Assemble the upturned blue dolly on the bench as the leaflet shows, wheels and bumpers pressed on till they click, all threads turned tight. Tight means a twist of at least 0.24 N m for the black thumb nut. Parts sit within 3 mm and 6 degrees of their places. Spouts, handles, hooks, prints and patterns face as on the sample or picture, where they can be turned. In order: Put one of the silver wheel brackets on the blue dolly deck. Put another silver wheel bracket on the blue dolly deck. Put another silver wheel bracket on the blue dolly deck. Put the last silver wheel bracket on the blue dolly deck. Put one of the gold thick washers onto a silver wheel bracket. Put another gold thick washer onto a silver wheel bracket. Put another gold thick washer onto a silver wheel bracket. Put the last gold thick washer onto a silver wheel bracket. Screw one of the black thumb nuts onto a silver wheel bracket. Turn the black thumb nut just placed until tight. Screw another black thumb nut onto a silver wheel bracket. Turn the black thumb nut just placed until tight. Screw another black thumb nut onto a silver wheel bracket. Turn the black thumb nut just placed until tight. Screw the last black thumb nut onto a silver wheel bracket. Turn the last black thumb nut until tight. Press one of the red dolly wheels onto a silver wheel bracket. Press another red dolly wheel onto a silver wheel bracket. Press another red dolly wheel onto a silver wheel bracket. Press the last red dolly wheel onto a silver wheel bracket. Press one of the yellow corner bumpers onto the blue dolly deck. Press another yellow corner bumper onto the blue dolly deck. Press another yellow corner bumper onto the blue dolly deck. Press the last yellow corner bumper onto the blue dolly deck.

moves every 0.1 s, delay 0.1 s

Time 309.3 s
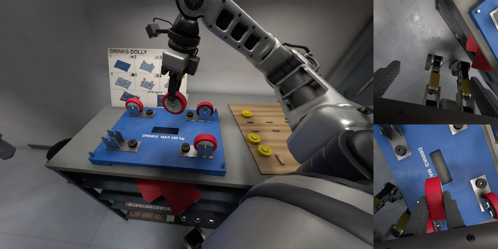C542 R487549333476597507527500596024e566530332 L418543270500600500583500555110e383506210 E466542

R445500489500495501500
R445501490500495501500
R445501490500495501500
R445503489500495501500
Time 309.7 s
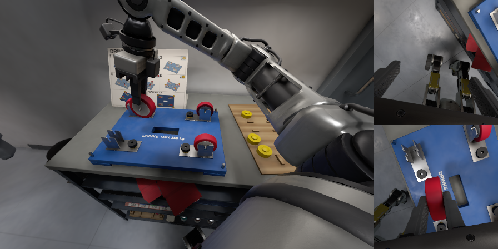C542 R460549328476597505520500598024e537527335 L418543270500600500583500555110e383506209 E466542

R445504489500496501500
R446509490500496501500
R451515491500495501500
R469529494500496501500e479510493
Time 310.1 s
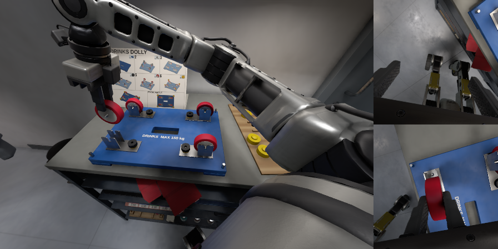C542 R437553323475597503513500599024e517527330 L418543270500600500583500555110e383506210 E466542

R488542498500497501500
R500540501
R502529501
R501515501
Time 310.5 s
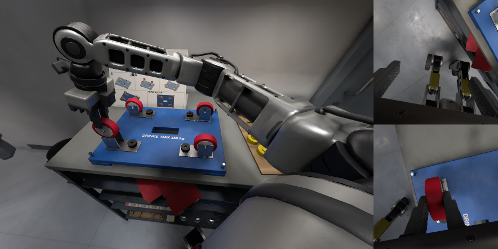C542 R434568323474597503511500599024e517535330 L418543270500600500583500555110e383506209 E466542

R500505500
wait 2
R500500500
R501503500
R501505500
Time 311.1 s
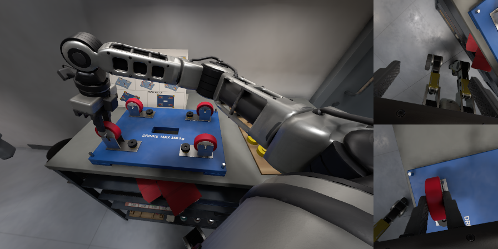C542 R434570323474597503511500599024e518535331 L418543270500600500583500555110e383506209 E466542

R500505500
R500505500
R500505500
R500505500
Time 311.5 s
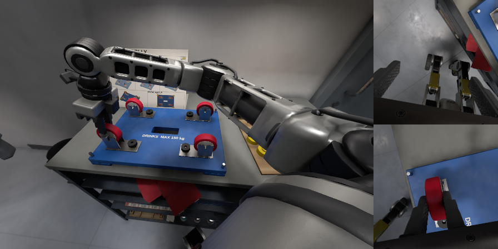C542 R434572323474597502511500599024e518537331 L418543270500600500583500555110e383506210 E466542

R500506500
R499508500
R499508500
R499505500
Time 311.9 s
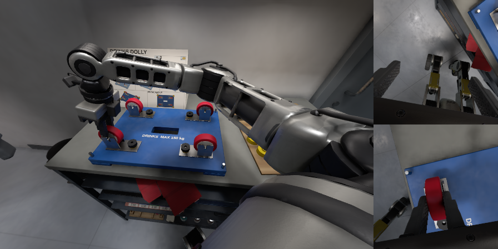C542 R435575323475597502511500599024e518538331 L418543270500600500583500555110e383506209 E466542

R499505500
R499506500
R499505500
R499507500
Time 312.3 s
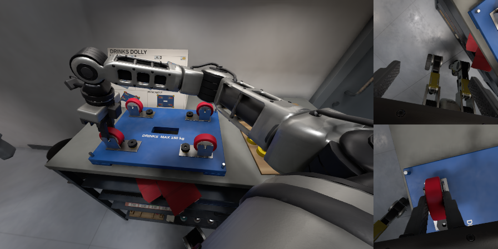C542 R435576323474597503511500599024e518539331 L418543270500600500583500555110e383506210 E466542

R498510500
R498512500
R498514500
R498517500
R498519500
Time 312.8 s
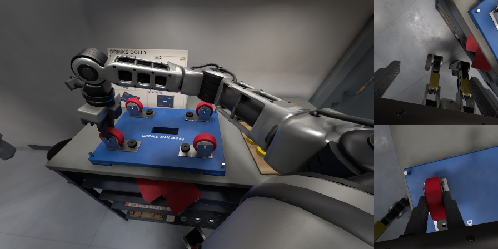C542 R434576323473596503511500599024e518540331 L418543270500600500583500555110e382506210 E466542

R498521500
R498524500
R498526500
R498501501500500499500
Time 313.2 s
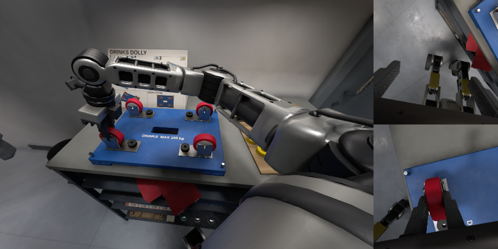C542 R434576323473596503511500599024e518540331 L418543270500600500583500555110e382507210 E466542

R499501501499500498500
hold
hold
hold
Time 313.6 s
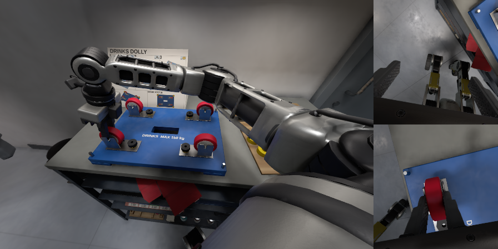C542 R435576323473596503511500599024e519539331 L418542270500600500583500555110e383506210 E466542

hold
R498500500
R498499500
hold
hold
R500500500500500500500
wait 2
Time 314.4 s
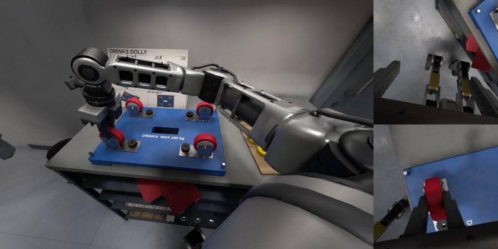C542 R435576323473596503511500599024e519540331 L418543270500600500583500555110e383506209 E466542

L500501500
R499500500500500500514
hold
L500500500
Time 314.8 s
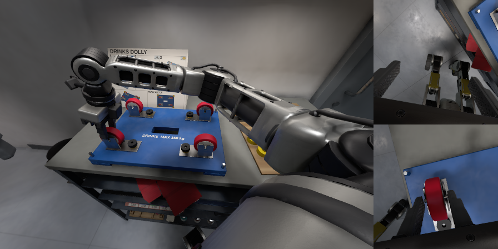C542 R435576323473596503511500599038e519540331 L418543270500600500583500555110e383506210 E466542

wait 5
R501501500499500499500
hold
hold
hold
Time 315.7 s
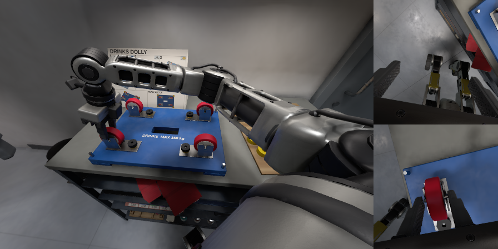C542 R435576323474596503511500599038e519540331 L418543270500600500583500555110e383506210 E466542

R501488500
R506476500500501499500
R524476502499503498500
R543484504499504497500
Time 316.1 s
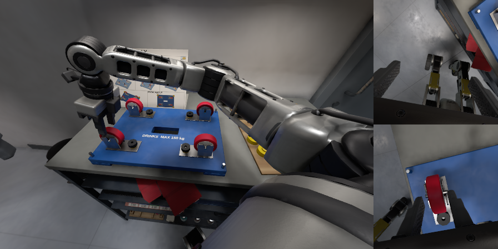C542 R437570323475597503512500599038e519537331 L418543270500600500583500555110e383506210 E466542

R554491505498505497500
R557494505498506497500
R557497505498506497500
R557498505498506497497e550498502
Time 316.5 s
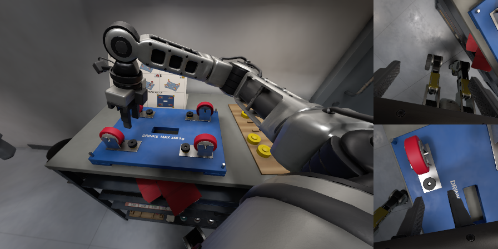C542 R459566325479598503520502598038e535537335 L418543270500600500583500555110e383506209 E466542

R557499505498506496500
R557500505498506496500
R557501505499506496500
R558502505499506496500
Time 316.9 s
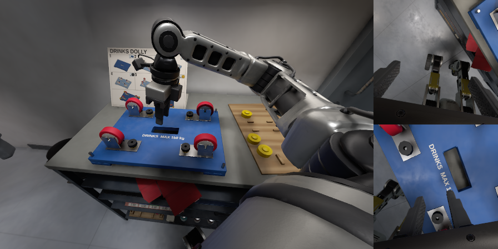C542 R487565327484599502530503595035e563536333 L418543270500600500583500555110e383506210 E466542

R557502505498506497500
R557503506498506497500
R556504506499506496500
R556504505499506496500
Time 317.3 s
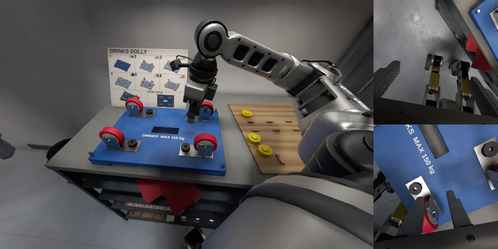C542 R511566329488599502538503592035e585535323 L418543270500600500583500555110e383506209 E466542

R556505505499506496500
R556506505499506497500
R556508505499506497500
R556509505499506496500
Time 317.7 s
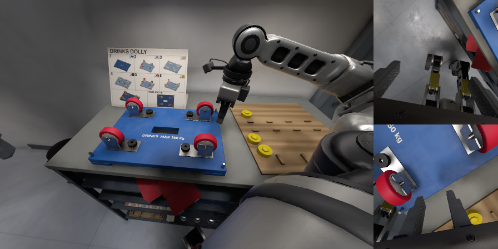C542 R535569331493600501547503588035e604531305 L418543270500600500583500555110e383506210 E466542

R555511505499506496500
R554514505500506497500e522488455
R552518505500506497500e517490459
R546522505500505497500e511493468
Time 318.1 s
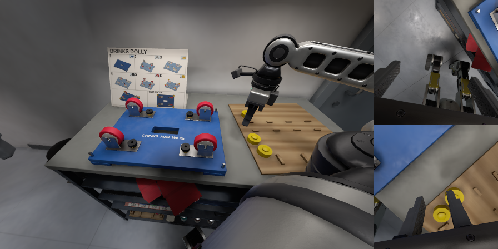C542 R558575333497600501554501584035e614526286 L418543270500600500583500555110e383506210 E466542

R533524503500504497500
R519522502500503498500
R508513501500502498500
R502504500500501499500
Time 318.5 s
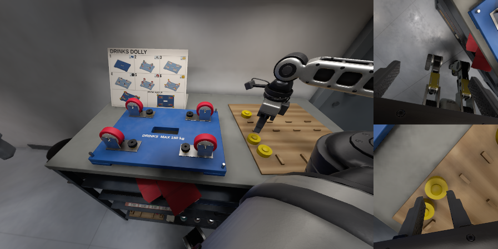C542 R568584334500600500558500582035e616525280 L418543270500600500583500555110e383506210 E466542

hold
R499500500
R499501500
R500507499
R500514497
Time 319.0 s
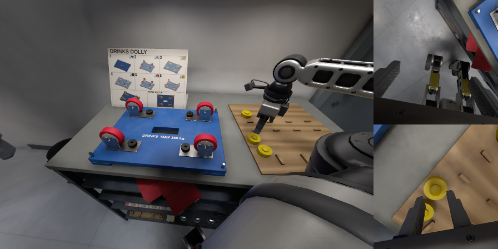C542 R568584334500600500558499581035e616524280 L418543270500600500583500555110e383506210 E466542

R500518498
R500520499
R500517500
R500513500
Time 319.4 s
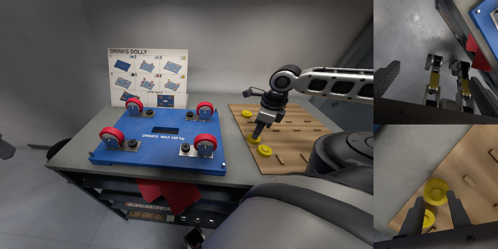C542 R568592333501600500558500581035e615524281 L418543270500600500583500555110e383506210 E466542

R500507500
hold
R500500500
R500500500500500501465
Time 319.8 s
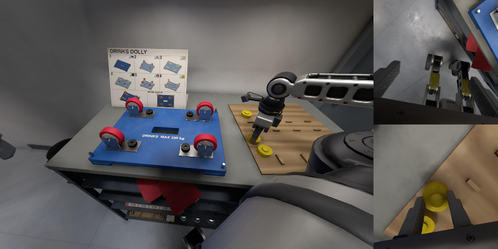C542 R568595333501600500558499581035e615524281 L418543270500600500583500555110e383506210 E466542

hold
hold
hold
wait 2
R500488501
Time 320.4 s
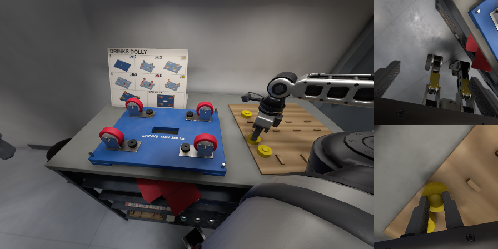C542 R568595333500600500558500581022e615524281 L418543270500600500583500555110e383506210 E466542

R498476504
R490468515
R483468526
R477474536
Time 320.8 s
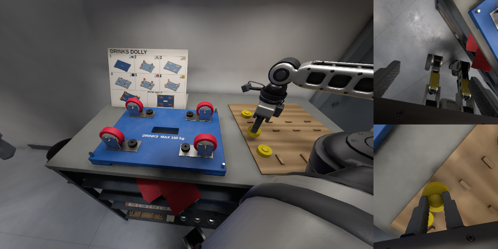C542 R564583339500600500558500581022e614526287 L418543270500600500583500555110e383506210 E466542

R473481541
R471488544
R471492544
R471496545
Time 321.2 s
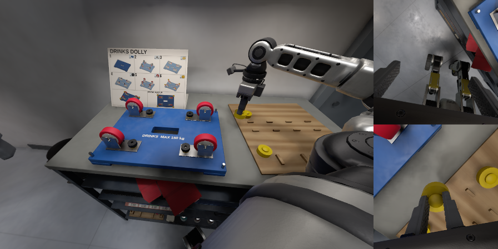C542 R552577357499600499558501581022e603533307 L418543270500600500583500555110e383506209 E466542

R472499545e464511539
R473503543e463508533
R475506539e465506527
R482510528
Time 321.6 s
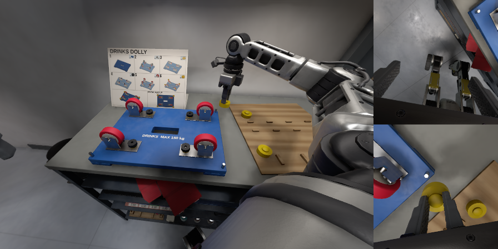C542 R542577373499600499558501581022e591536319 L418543270500600500583500555110e383506209 E466542

R490512517
R497509508
hold
R500500500
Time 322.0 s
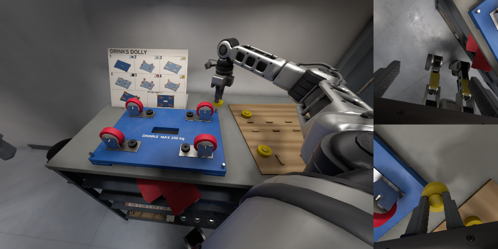C542 R538581380500600500558500581022e583538325 L418543270500600500583500555110e383506209 E466542

hold
hold
R499500498
R499500496
R498500495
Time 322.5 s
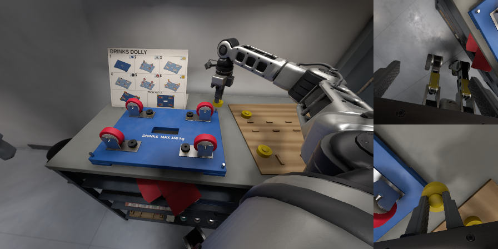C542 R538581379500600500558500581022e583538324 L418543270500600500583500555110e383506209 E466542

R498500495
R498500494
R498499494500501500500
R498499495
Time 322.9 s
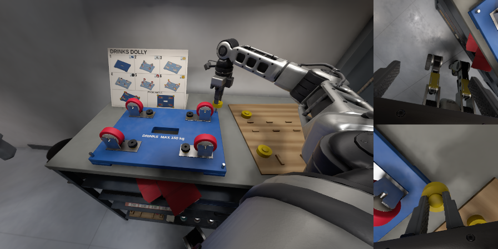C542 R537581377500600500558500581022e584538324 L418543270500600500583500555110e383506209 E466542

R498500495
R499500495
R498500495
R498500495
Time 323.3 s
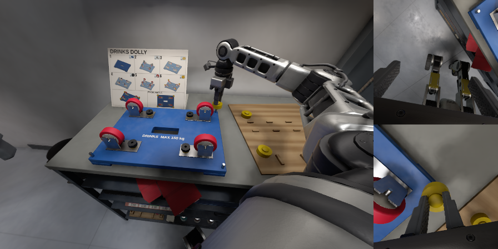C542 R536581375500600500559500581022e585538323 L418543270500600500583500555110e383506209 E466542

R498501495
R499502497
R499504499
R500505500
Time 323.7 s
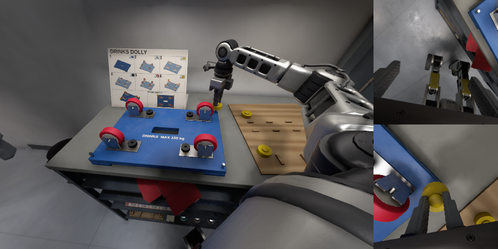C542 R535581373500600500559500581022e586539323 L418543270500600500583500555110e383506210 E466542

R500505500
R500505500
R500505500
R500505500
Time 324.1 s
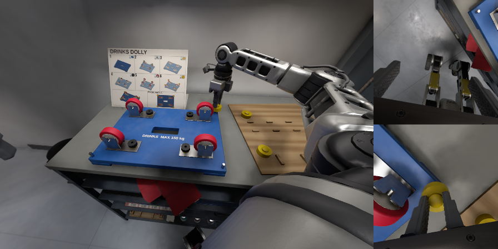C542 R535584373500600500559500581022e586539322 L418543270500600500583500555110e383506210 E466542

R500505500
R500506500
R500506500
R500505500
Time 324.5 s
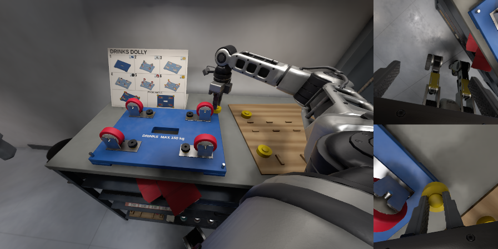C542 R535586373500600500559500581022e586540322 L418543270500600500583500555110e383506209 E466542

R500505500
R500505500
R500505500
R500506500
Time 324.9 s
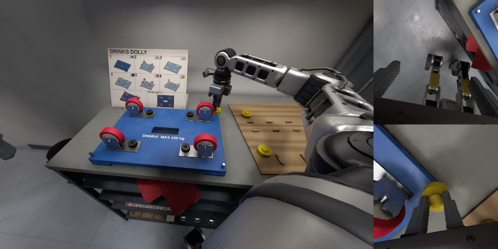C542 R535588373500600500559500581022e586540322 L418543270500600500583500555110e383506210 E466542

R500509500
R500511500
R500513500
R500515500
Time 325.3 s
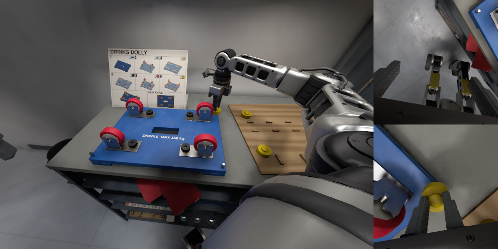C542 R535588374499600501559500581022e586540323 L418543270500600500583500555110e383507210 E466542

R500517500
R500519500
R500521500
R500523500
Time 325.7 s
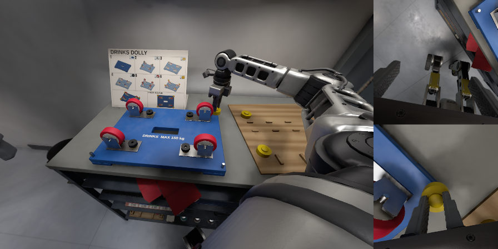C542 R535588374499600502559499581022e586540323 L418543270500600500583500555110e383507210 E466542

R500525500
R500503502499500500500
R500503501
hold
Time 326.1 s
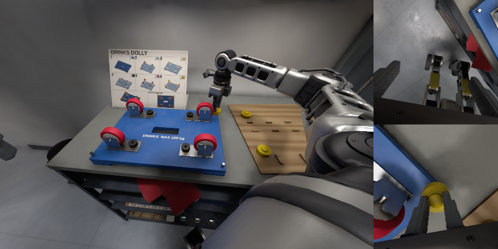C542 R536588374499600501559500581022e586540323 L418543270500600500583500555110e383507210 E466542

hold
hold
hold
R500501500500499499500
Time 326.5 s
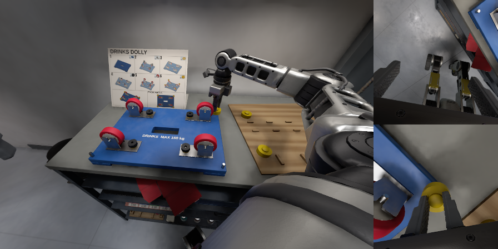C542 R535588374499600500559500581022e586540322 L418543270500600500583500555110e383506210 E466542

R500500500
hold
hold
R500500500500500500513
hold
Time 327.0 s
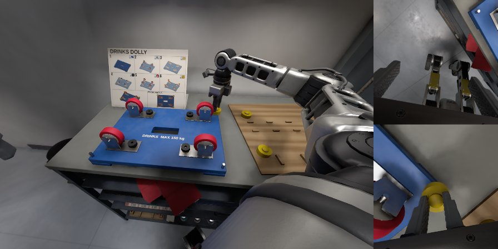C542 R535588373500600500559500581022e586540322 L418543270500600500583500555110e383506210 E466542

R500498500
R504488498500501500500
R511477495499502499500
R526475488497504498500
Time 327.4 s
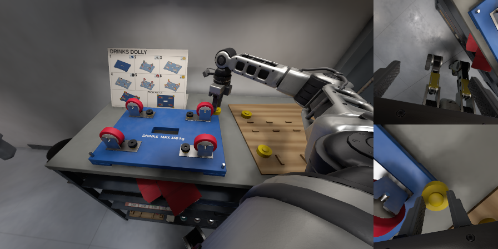C542 R537585373500600500560500580035e588539321 L418543270500600500583500555110e383506209 E466542

R540479482495505498500
R550484478495506498500
R552488476495507497500
R553491476495507497500
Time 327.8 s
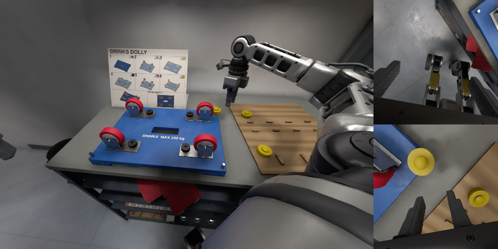C542 R551577366502600495565503576035e596536315 L418543270500600500583500555110e383506210 E466542

R553493477495506497500
R554495476495506497500
R554497476495507497500
R553498476495507496500
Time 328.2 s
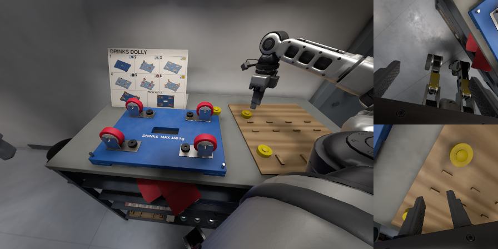C542 R574574356505599488572505569035e607530301 L418543270500600500583500555110e383506209 E466542

R553498477495506496500e514492471
R553499477495506496500e511490473
R554501476495506496500e508480473
R554502476495506496500e505476475
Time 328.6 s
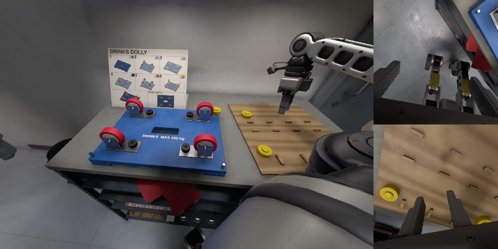C542 R597573346509598480579506561035e613526288 L418543270500600500583500555110e383507209 E466542

R553501477496506496500
R553503477496507496500
R553505477496506495500
R553507477496506495500
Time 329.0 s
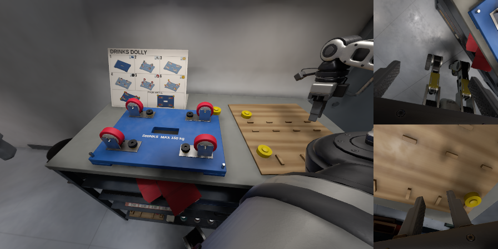C542 R620574335512595472584505553035e615518278 L418543270500600500583500555110e383507210 E466542

R552508477496506495500
R551512478496506495500
R547515479496505495500
R535518485497504496500
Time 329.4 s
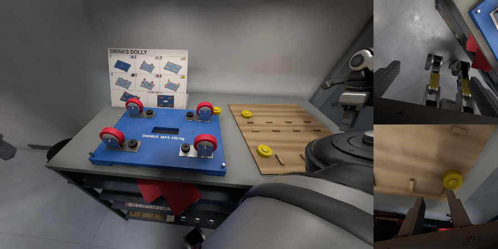C542 R644579324516592465590502544035e615516275 L418543270500600500583500555110e383507209 E466542

R522518491498503497500
R509512496
R502504499
hold
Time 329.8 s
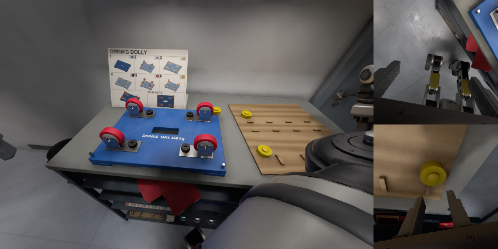C542 R653584320517591461591500541035e615518277 L418543270500600500583500555110e383507209 E466542

hold
R500511501
R500521501
R500524501
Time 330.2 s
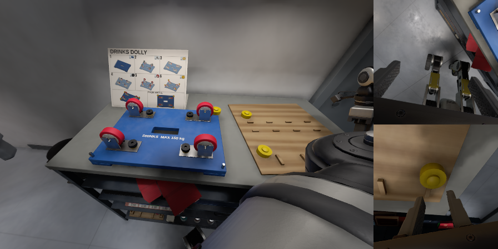C542 R653589320517591462591500541035e616519278 L418543270500600500583500555110e383507210 E466542

R500520500
R500512500
hold
hold
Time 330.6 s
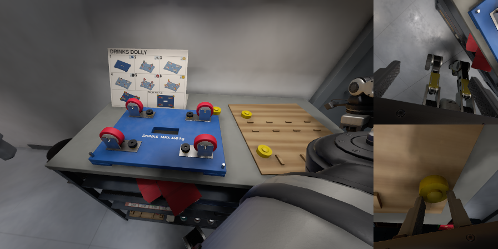C542 R653594321517591462591500541035e615521279 L418543270500600500583500555110e383507210 E466542

R500500500500500500465
hold
hold
hold
